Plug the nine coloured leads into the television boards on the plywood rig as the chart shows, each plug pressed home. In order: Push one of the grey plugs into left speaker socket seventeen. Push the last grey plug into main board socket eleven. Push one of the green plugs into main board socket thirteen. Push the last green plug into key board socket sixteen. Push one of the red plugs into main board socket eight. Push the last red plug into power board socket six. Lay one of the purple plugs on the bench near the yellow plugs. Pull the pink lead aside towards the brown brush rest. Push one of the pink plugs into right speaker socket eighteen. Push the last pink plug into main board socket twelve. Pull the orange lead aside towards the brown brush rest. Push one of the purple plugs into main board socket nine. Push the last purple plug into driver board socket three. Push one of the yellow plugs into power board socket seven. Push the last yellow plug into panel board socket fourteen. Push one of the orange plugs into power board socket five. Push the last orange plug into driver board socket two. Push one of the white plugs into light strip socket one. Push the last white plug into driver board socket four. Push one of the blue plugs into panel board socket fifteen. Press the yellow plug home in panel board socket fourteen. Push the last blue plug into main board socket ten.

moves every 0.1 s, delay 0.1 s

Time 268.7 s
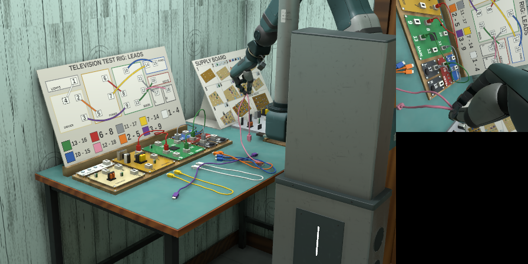C518 R545622724529590531411513544000t516539625i518553626m507545563e588507646

R510521532498511503500
R510522523497512504500
R511523516496513505500
R514524508494517507500
R517526502492521509500
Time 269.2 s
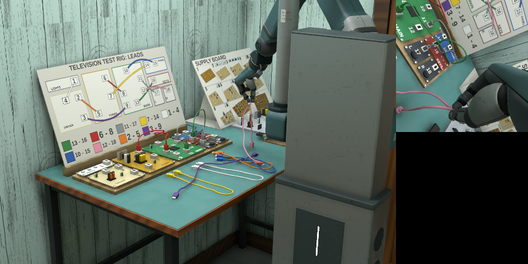C518 R550634736528594519422511562000t516539625i518553626m507545563e586516658

R519527496491526512500
R522528492490530514500
R524527489491533515500
R526527488492534517500
R527526485494535518500
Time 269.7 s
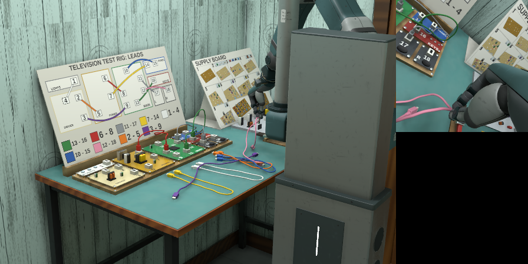C518 R560648732507600494460509591000t516539625i518553626m507545563e589521665

R528525483497535519500
R528524482500533519500
R528525480502532520500
R528525480503529520500
R526524481505526519500
